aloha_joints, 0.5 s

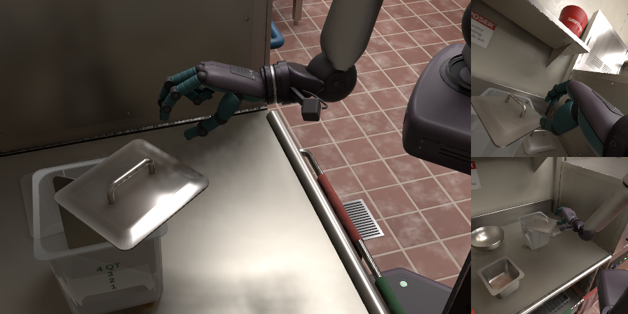R joints -30 33 24 127 19 -67 -6, 432 390 248, 54 52 -66, 66 23 72, 34, tips 15 22 124, 24 71 125, 6 72 125, -10 40 66, -22 39 60. Torso joints 810. Camera 36 931 784, 36 -65 -68, -87 -48 0
[-0.529, 0.577, 0.413, 2.223, 0.329, -1.176, -0.111, 0.36, 0.015, 0.022, 0.124, 0.024, 0.071, 0.125, 0.006, 0.072, 0.125, -0.010, 0.040, 0.066, -0.022, 0.039, 0.060, 0.810]

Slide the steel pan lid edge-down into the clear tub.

[-0.295, 0.922, 0.135, 2.088, -0.820, -1.627, 0.113, 0.36, 0.015, 0.022, 0.124, 0.024, 0.071, 0.125, 0.006, 0.071, 0.125, -0.010, 0.040, 0.066, -0.021, 0.039, 0.060, 0.810]
